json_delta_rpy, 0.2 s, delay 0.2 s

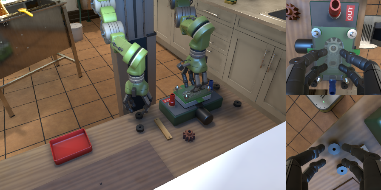R 427 -230 916, 0 0 -100, 65 76 0, 34, tips 18 -25 146, 18 25 146, -18 25 146, -18 -25 147. L 487 4 986, -1 0 -100, -100 -1 1, 24, tips 18 20 146, 18 -20 146, -18 -20 146, -18 19 146. Base. Camera 1087 -517 1548, -71 34 -61, 45 89 -3

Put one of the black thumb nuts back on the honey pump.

{"right": {"rotation": {"roll": 0.1, "pitch": 0.0, "yaw": 23.3}}, "left": {"position": {"x": -0.1, "y": 0.1, "z": -2.3}, "grip": 0.07}}
